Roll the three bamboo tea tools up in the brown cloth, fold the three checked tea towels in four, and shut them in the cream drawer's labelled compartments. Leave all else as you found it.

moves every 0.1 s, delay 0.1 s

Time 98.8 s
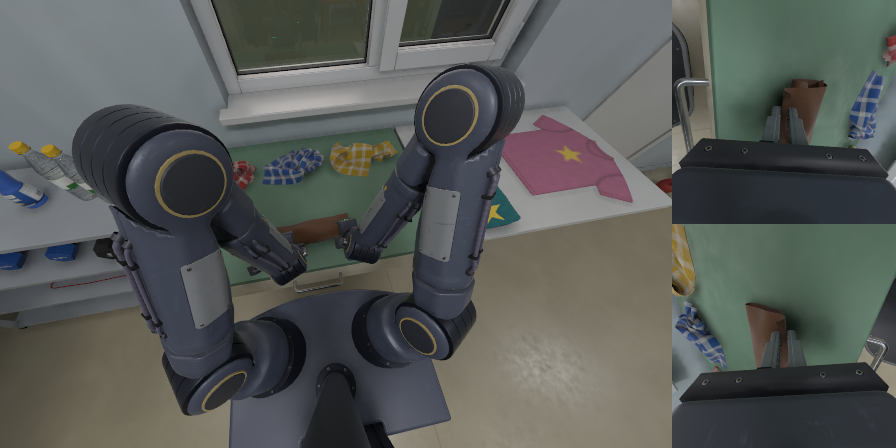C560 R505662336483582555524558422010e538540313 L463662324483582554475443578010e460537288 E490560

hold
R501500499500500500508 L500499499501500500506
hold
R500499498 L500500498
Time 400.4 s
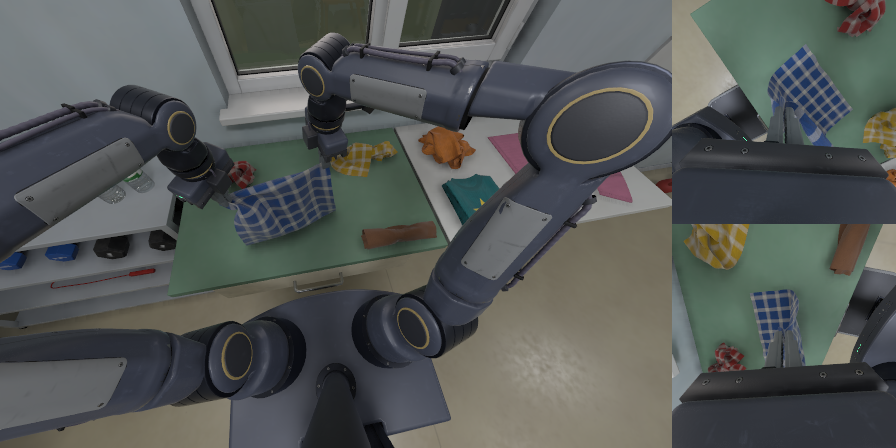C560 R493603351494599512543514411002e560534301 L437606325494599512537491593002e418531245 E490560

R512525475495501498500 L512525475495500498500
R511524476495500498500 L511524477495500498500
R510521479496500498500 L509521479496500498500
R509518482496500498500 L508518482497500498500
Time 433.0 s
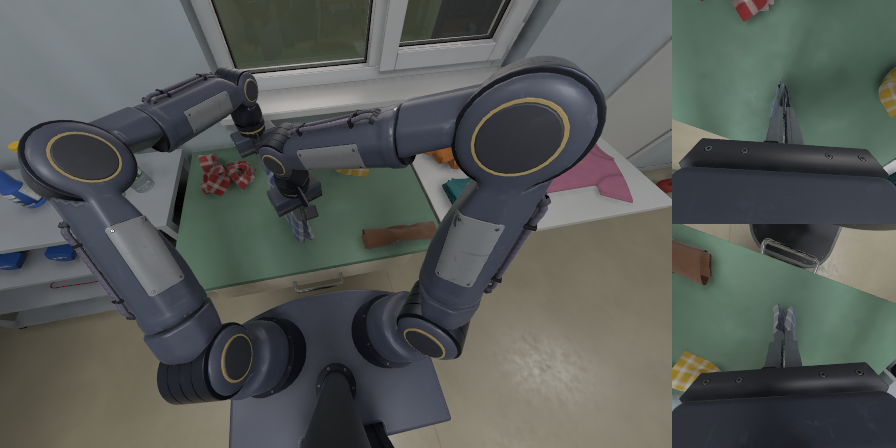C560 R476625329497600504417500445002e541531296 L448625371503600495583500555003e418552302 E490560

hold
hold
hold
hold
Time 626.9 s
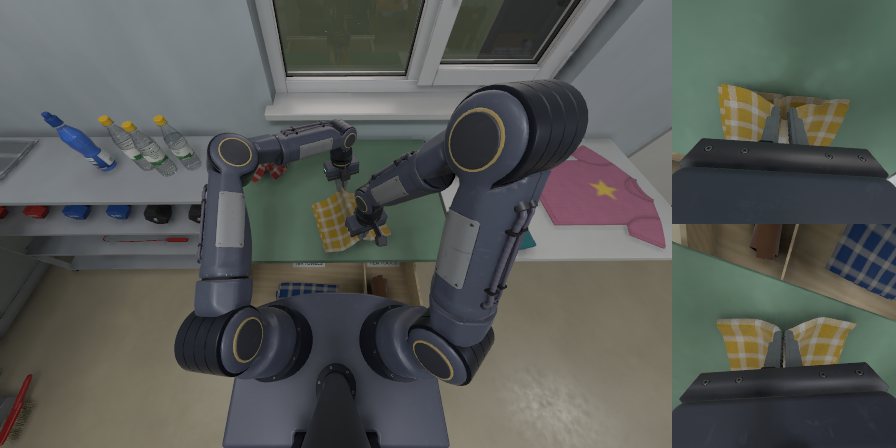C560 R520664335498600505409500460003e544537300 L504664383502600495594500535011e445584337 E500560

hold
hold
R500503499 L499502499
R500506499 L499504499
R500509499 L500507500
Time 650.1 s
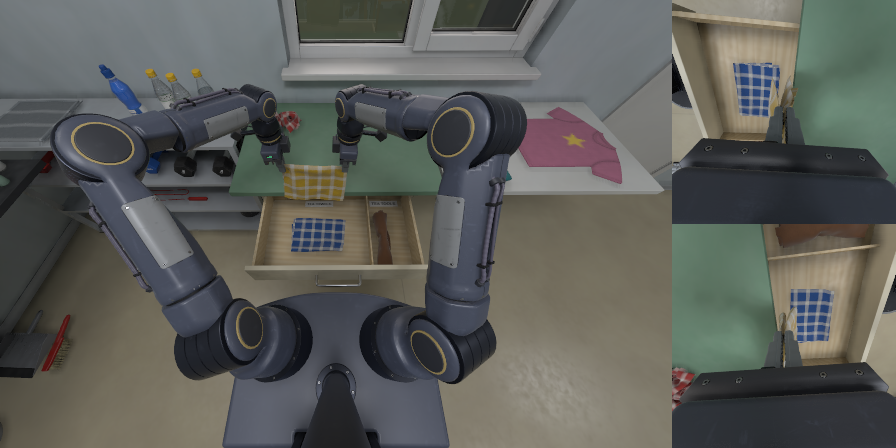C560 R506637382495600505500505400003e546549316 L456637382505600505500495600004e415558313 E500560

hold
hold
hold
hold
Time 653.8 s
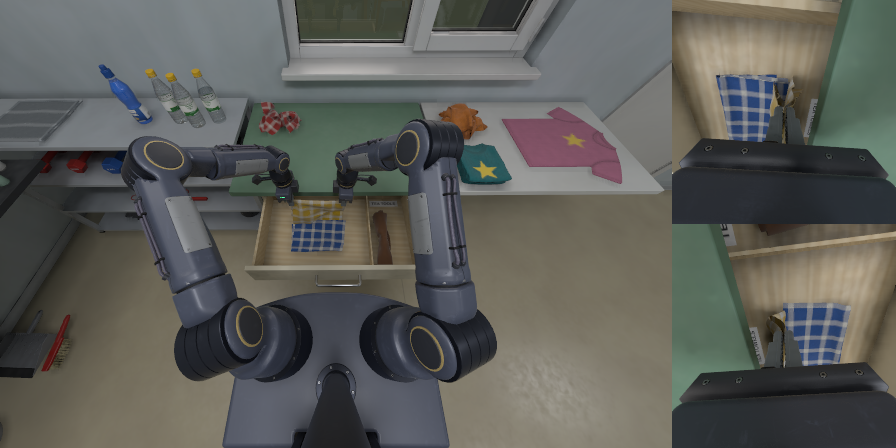C560 R506682379495600501500501400003e541569331 L456682378505600500500500600004e415578327 E500560

R500506486 L500506486
R500508486 L500508486
R501510486 L501510486
R501511486 L501511486501500500500
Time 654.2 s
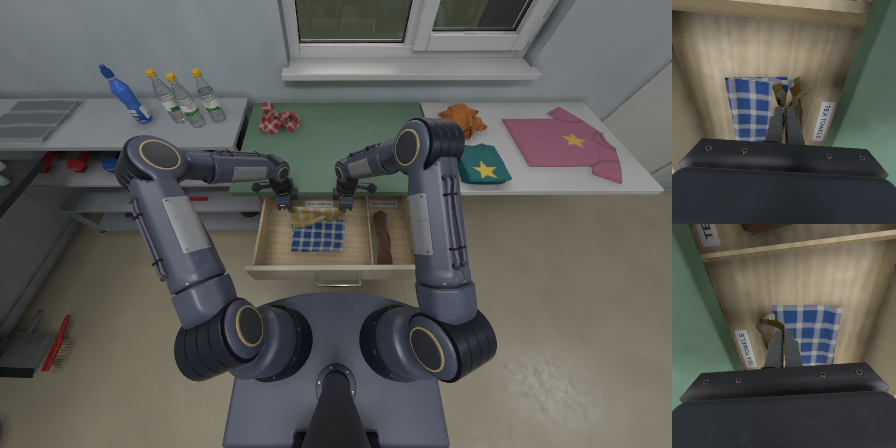C560 R506685373495600501500501400003e540568330 L456685372505600500500500600004e414577326 E500560

R501512485501500500500 L500512485
R500512485 L500512485501500500500
R500513484501500500500 L500513484
R501513484502500500500 L501513485501500500500
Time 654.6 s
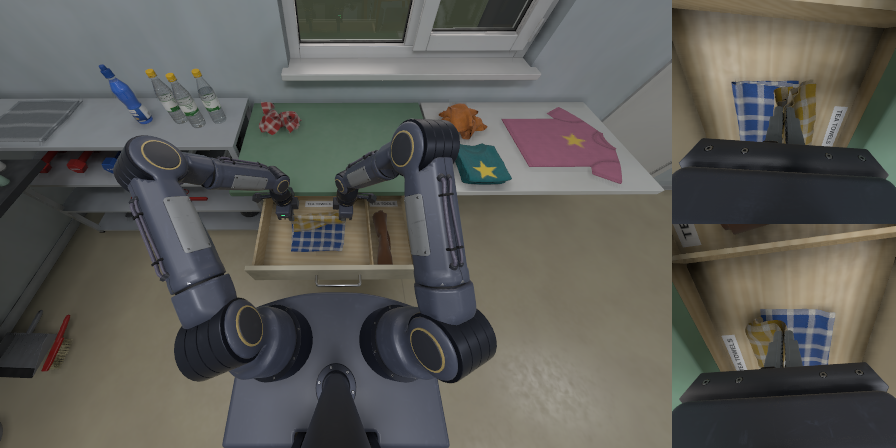C560 R506691367495600502500502400003e538568330 L456691366505600502500498600004e414577326 E500560

R501514484 L500513484502500500500
R500514484502499500500 L500514483502499500500
R500514485502499500500 L500514484502499500500e503503503
R500513484502500500500 L501513484502500500500e503504503
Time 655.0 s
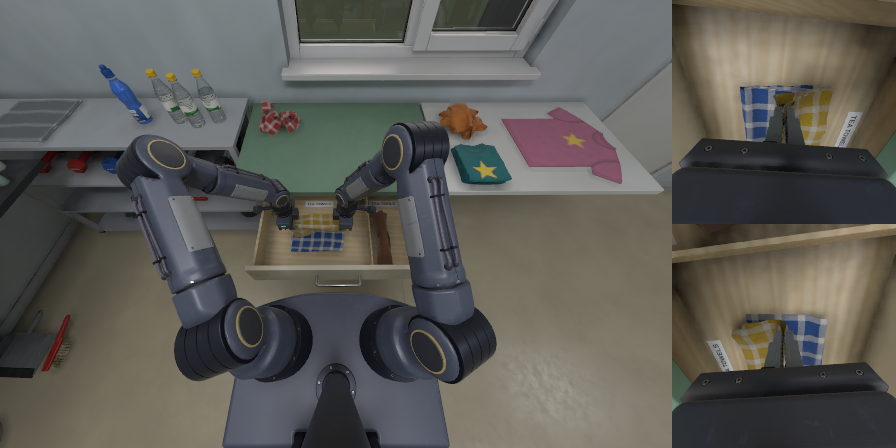C560 R506697360495600504501504400003e534569330 L456697360505600504499496600004e415577326 E500560

R501512485502500500500 L501511485502500500500e505502503
R501510485502500500500 L501510485502500500500e508500504
R501508486502500500500 L500509486502500500500
R500507486502500500500 L500507486502500500500
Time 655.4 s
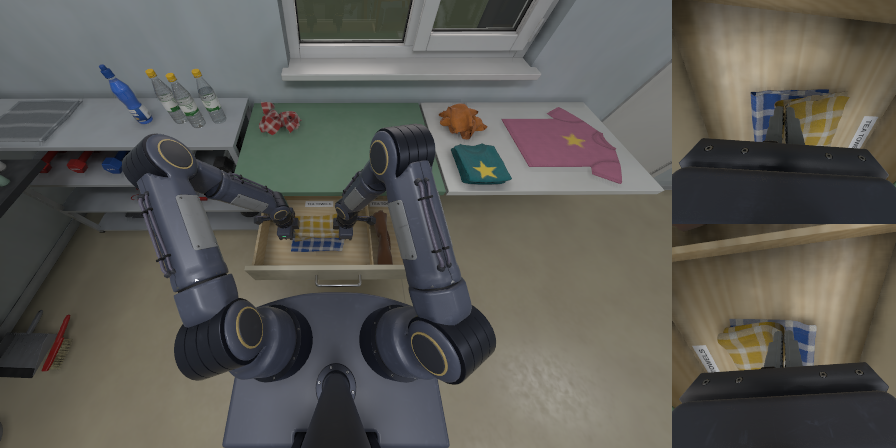C560 R506703354495600507500507400003e529571329 L456703354505600507500493600004e417578327 E500560

R500506487502500500500 L500506487502500500500
R500505488502500500500 L500505488502500500500
R501505489 L501505489
R501505490501500500500 L501505490
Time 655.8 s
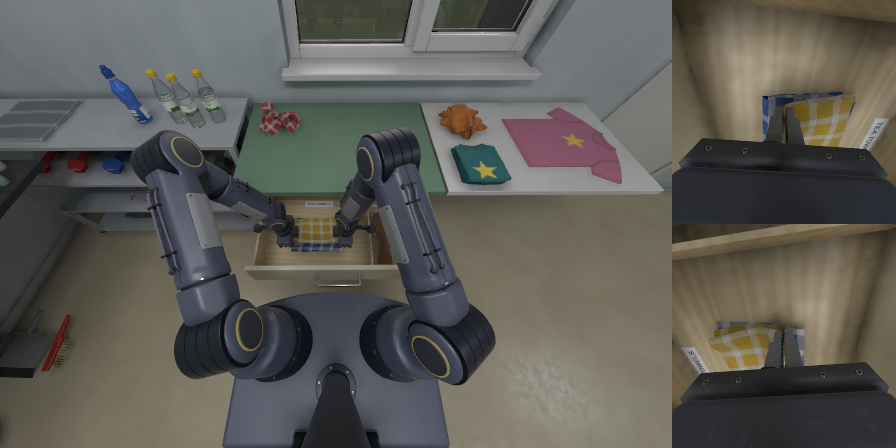C560 R506705349495599510500510400003e522571327 L456705349505599510500490600004e421576329 E500560

R500506492 L500506492
R500507494 L500506494
R501506496 L500505496501499500500
R501505497 L501505496
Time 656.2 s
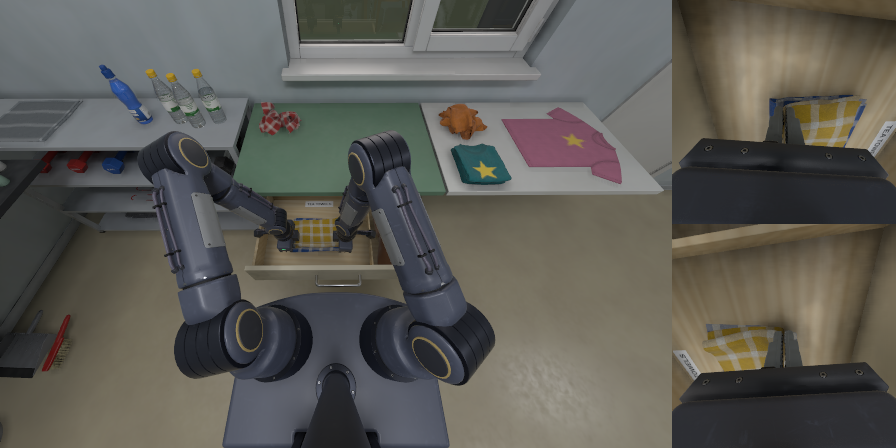C560 R506708346495599510500510401003e519573326 L456708346506599510500490600004e423578330 E500560

hold
R500500499 L500500499
hold
hold
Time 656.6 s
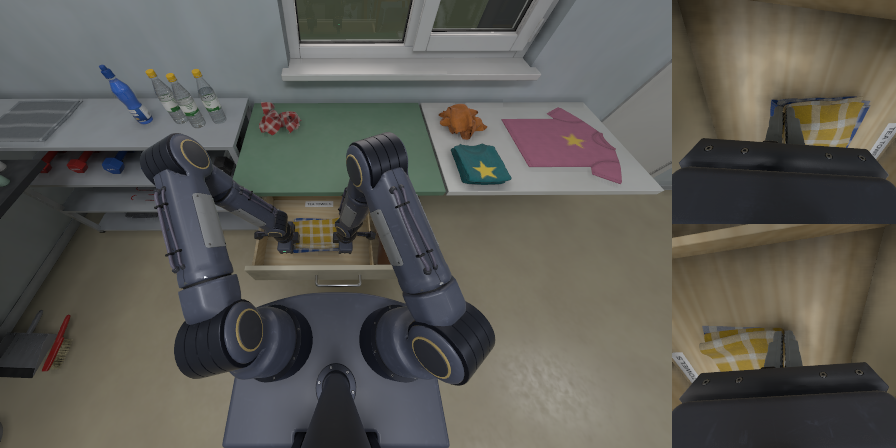C560 R506709345495599510500510401003e518574327 L456709345506599510499490599004e423579331 E500560

R501499498500500500510 L501499498500500501510
R501499497499500499513 L501499497499500501512
R500499496 L500499496499500501500
R500499496499499499521 L500499496499500502521
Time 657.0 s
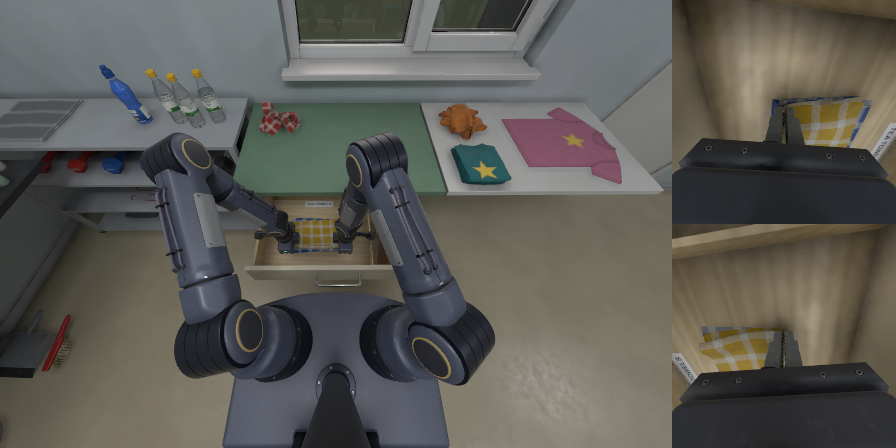C560 R506709345496599510500510400003e518574327 L456709345505599509500491600004e423579331 E500560

R501499495498500498500 L500499495498500502500
R500499495498500498511 L501499494498500502516
R500499495499500498500 L501499495
R500499495499500498505 L501499494499500501504
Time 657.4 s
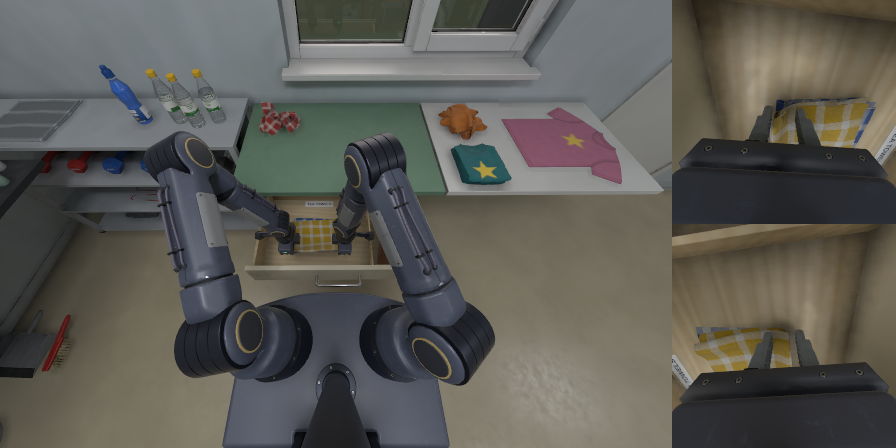C560 R506709343498600507500507400031e517574326 L456709343502600507500493600031e425578331 E500560

R501499495499500499500 L500499495498500502500
R501499496499500500500 L500499497
R501499498499500500500 L500499498
L500499498
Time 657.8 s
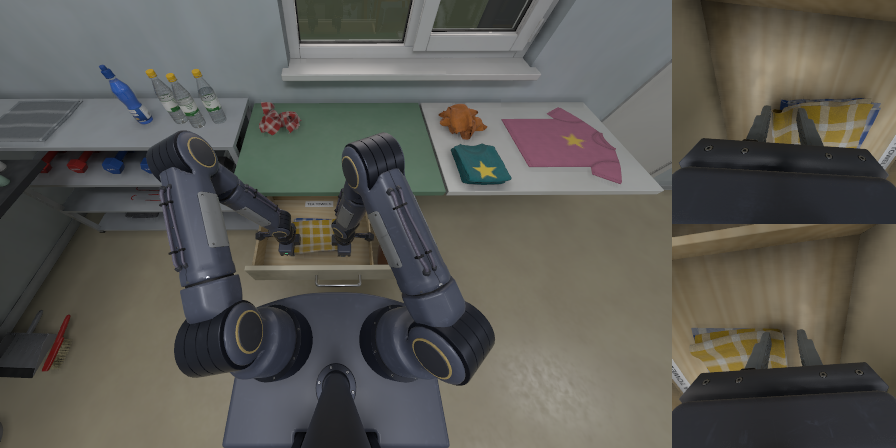C560 R506709341499600506500506400036e516573325 L456709341500600505500495600035e426578331 E500560

R500499499 L501499498
R500499497 L501499497
R500499495499500500500 L500499495499500500500
R501499492498500500500 L500499492498500500500
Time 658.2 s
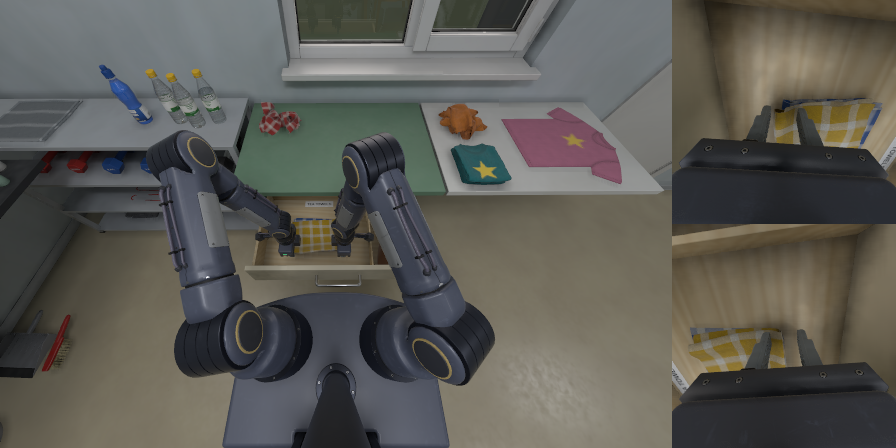C560 R506709341500600505501505400036e516573325 L456709341500600505500495600035e426578331 E500560

R501498490497500500500 L501498490497500500500
R500497490497500500500 L501497490497500500500
R500497491498500500500 L500497491498500500500
R500497493 L500497493
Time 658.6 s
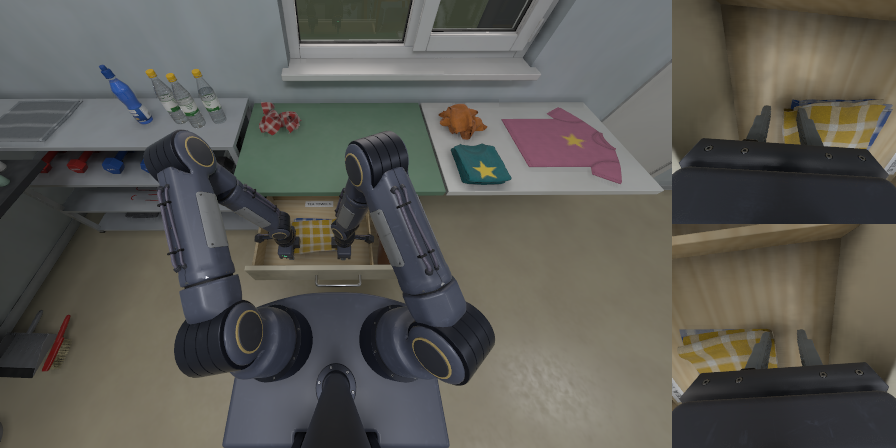C560 R506708337500600501500501400036e517573326 L456708337500600501500499600035e426577331 E500560

R500495496499500500500 L500495496499500500500
R501492499 L501492498
R501489500 L501489499
R500486499 L501486499
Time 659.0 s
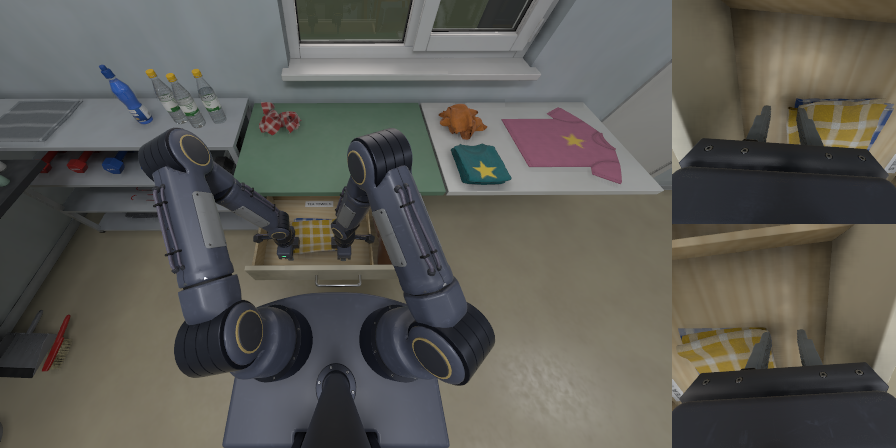C560 R506706336500600500500500400036e518571325 L456706336500600500500500600035e425576330 E500560

R500484499 L500484499
R501482499 L500482499
R501480499 L500480499500499501500
R503479499 L499479499
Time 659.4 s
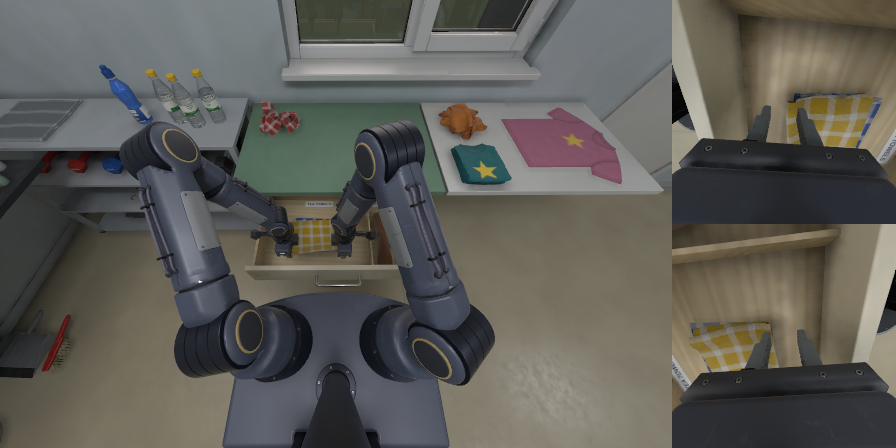C560 R506698336500600500500500400036e521565323 L456698336500600500500500600035e423570326 E500560

R508474500 L495474499500497500500
R514469500 L491469499500495500504
R519464501 L487464499500494500500
R523461501 L483461499500492500500
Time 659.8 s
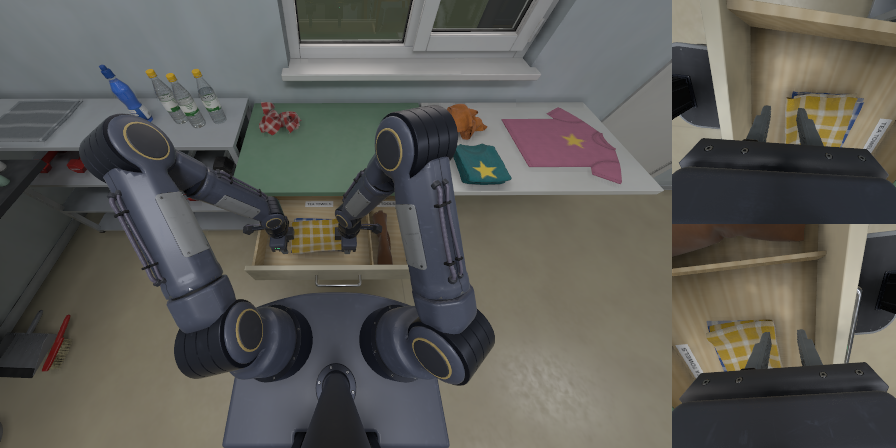C560 R511687336500600500501500400036e528556318 L453687336500600500494500600035e419562319 E500560

R526460500e534471476 L481459498500491500500
R529459500 L480459499500490500500
R530458501 L479459499500490500500
R528461501 L480461498500490500500
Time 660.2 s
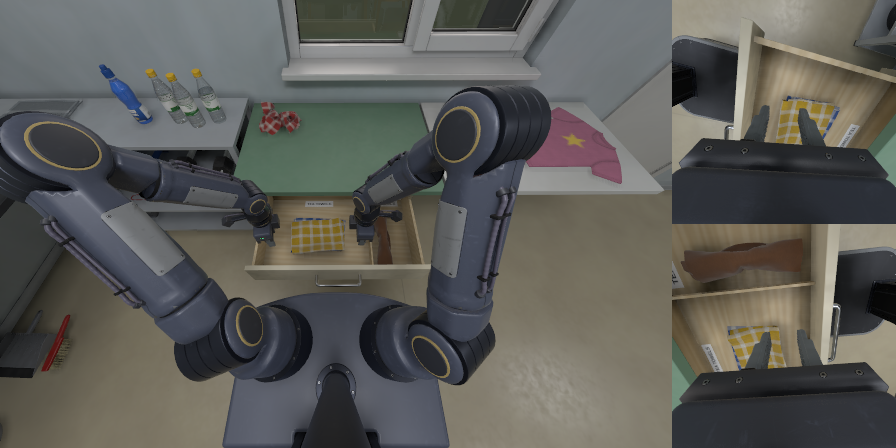C560 R522669337500600500501500400036e544543308 L444669335500600500481500598039e412550302 E500560

R526465501 L482464499500491500500
R523470500 L484469499500492500500
R517478500 L488477499500494500500
R513483501 L491483499500496500500
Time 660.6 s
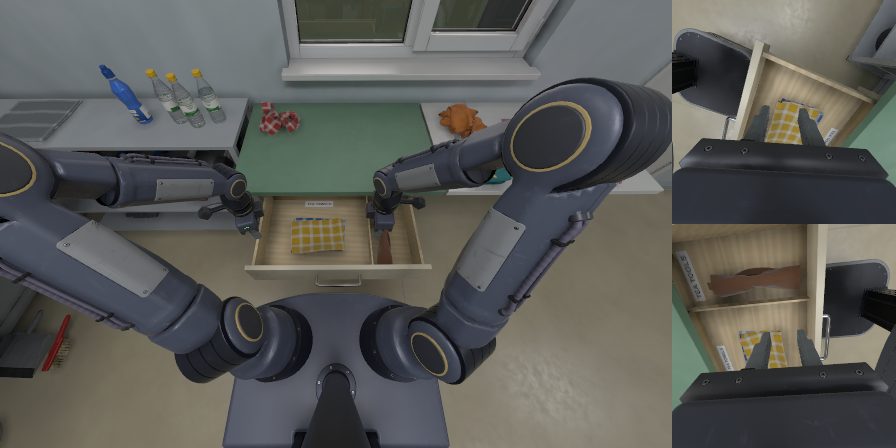C560 R532654338500600500501500400036e558535297 L436654335500600500468500595039e410541287 E500560

R506492500 L495492499
R502497500
hold
hold
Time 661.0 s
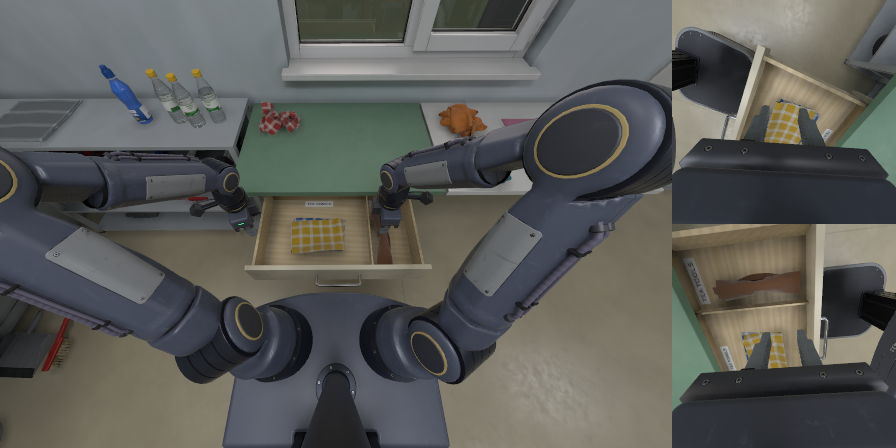C560 R535651338500600500501500400036e561534293 L435651335500600500466500594039e411539282 E500560

hold
B506501500
B517502500
B529504500
B540506500
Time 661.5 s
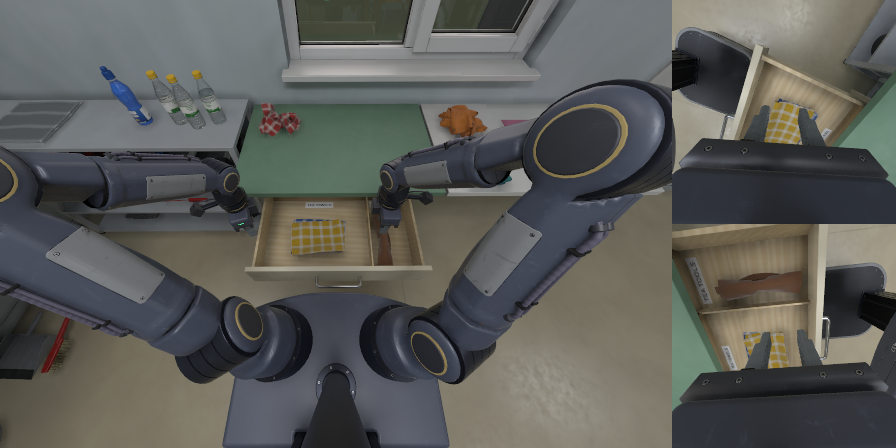C560 R535651339500600500501500400036e561534294 L435651336500600500466500594039e411540284 E500560

B548507500
R500500500 B555507499
B562508499
B565509500
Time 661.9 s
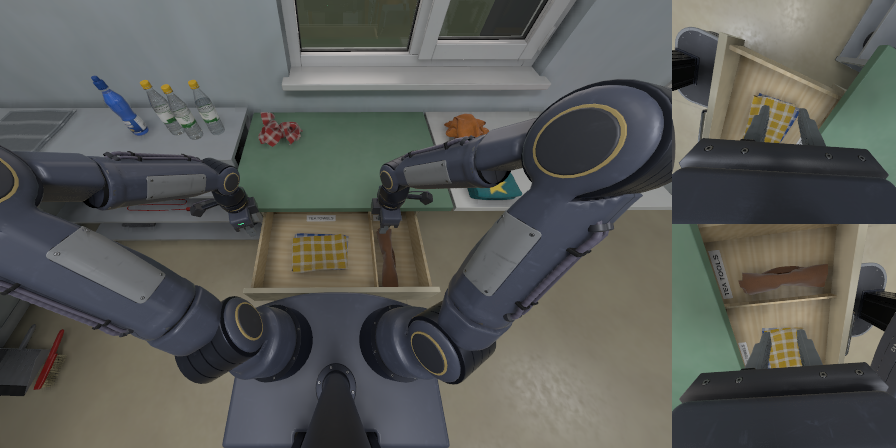C560 R535651338500600500501500400036e561534294 L435651335500600500466500594039e411540283 E500560

B564509500
B561508499
B558508499
L501499499 B553507500
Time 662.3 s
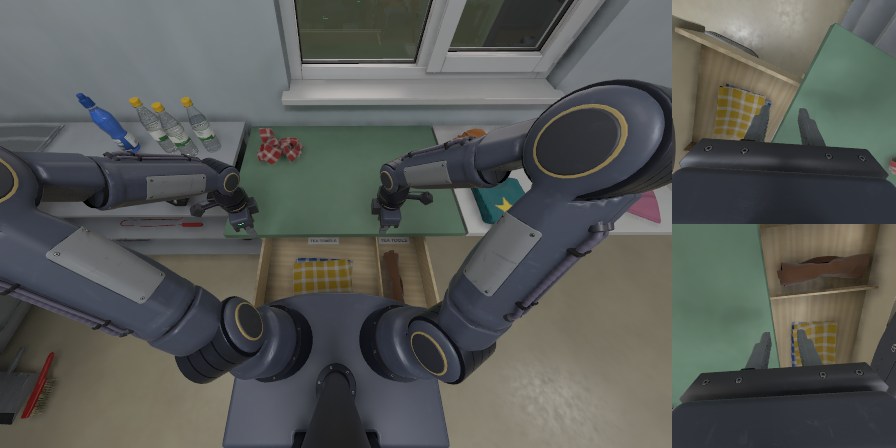C560 R535651338500600500501500400036e561534293 L435651335500600500466500594039e411540282 E500560

B545506500
B534505500
B523504500
L500499498500499500500 B511502500
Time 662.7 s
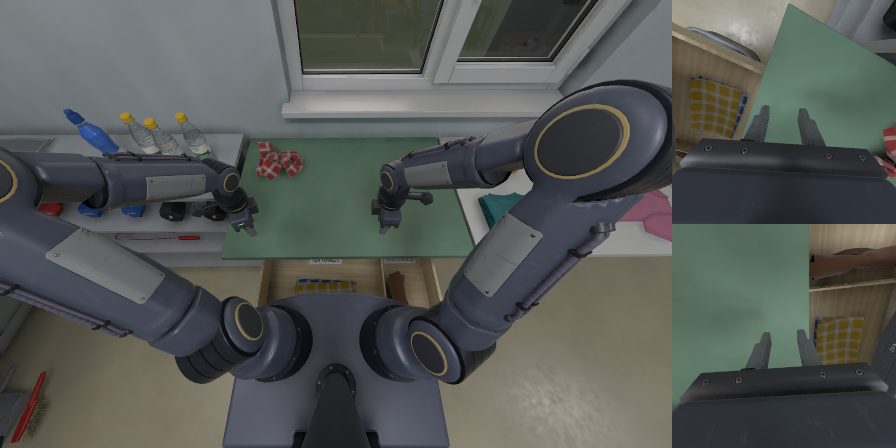C560 R535651337500600500501500400036e561534292 L435651335500600500466500594039e411539281 E500560

hold
hold
hold
hold
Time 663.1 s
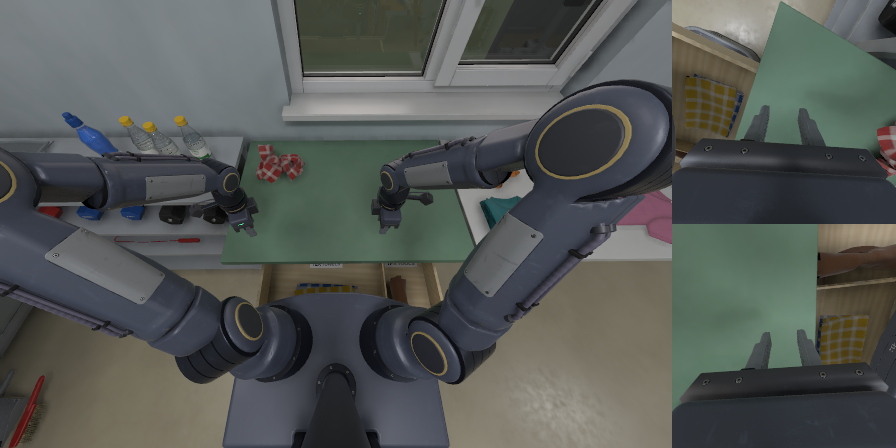C560 R535651338500600500501500400036e561534293 L435651335500600500465500594039e411539282 E500560

L500500505500497500500
L500500511501494500500
L500500516501491500500
L500500520501489500494
